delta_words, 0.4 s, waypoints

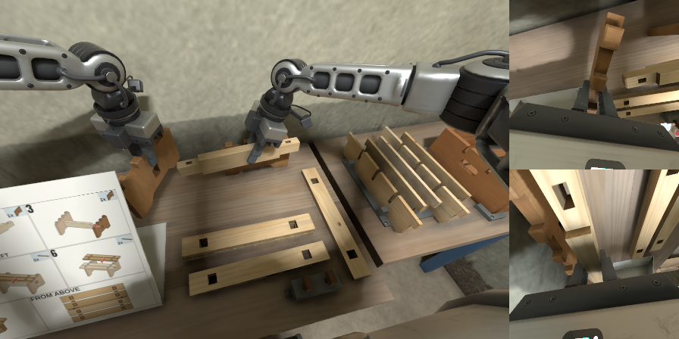R -10 399 385, -38 91 -13, 27 -3 -96, 22. L -244 366 337, -1 100 0, 98 1 -22, 18. Base. Head -12 50. Camera 534, 0 77 64, 100 0 0

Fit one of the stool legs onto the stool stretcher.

R left 2 down 18 away 1 tipaway 1 ccw 2 tipleft 1 close 22 L right 41 down 11 near 11 ccw 30 close 17 B500500500
